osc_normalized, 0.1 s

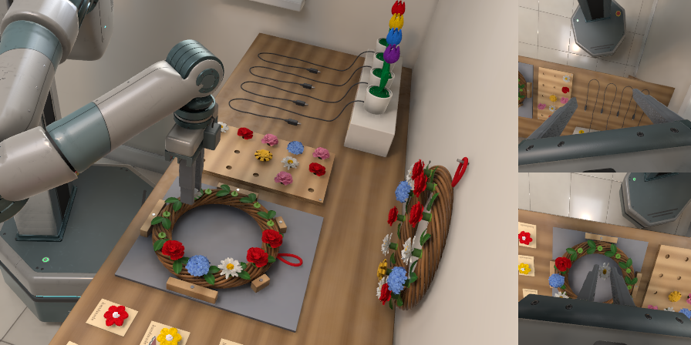R 348 -523 92, 1 1 -100, 34 94 1, 27. L 442 -11 312, 0 0 -100, 0 100 0, 128. Camera 345 -1194 728, 14 75 -65, 99 -8 12

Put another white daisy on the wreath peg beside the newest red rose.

[-0.036, -0.076, 0.004, 0.000, 0.000, 0.000, 0.63, 0.000, 0.000, 0.000, 0.000, 0.000, 0.000, -1.00]
